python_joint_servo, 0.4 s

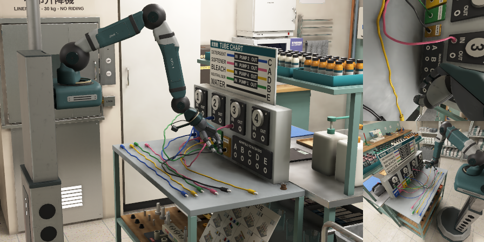R joints 22 57 112 -34 -65, 564 -233 127, 15 -65 -74, 89 42 -19, 13, tips 15 27 125, 15 67 125, 6 43 74. Torso joints 880. Camera -388 -2023 707, 40 89 -22, 91 -41 0
arm.servo_j([0.390, 1.002, 1.949, -0.595, -1.134])
arm.gripper.move(0.013)
arm.move_thumb(0.015, 0.027, 0.125)
arm.move_index(0.015, 0.067, 0.125)
arm.move_middle(0.006, 0.043, 0.074)
torso.move(0.880)

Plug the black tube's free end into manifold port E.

arm.servo_j([0.540, 1.181, 1.842, -0.757, -0.928])
arm.move_thumb(0.015, 0.027, 0.124)
arm.move_index(0.015, 0.066, 0.125)
arm.move_middle(0.006, 0.044, 0.074)
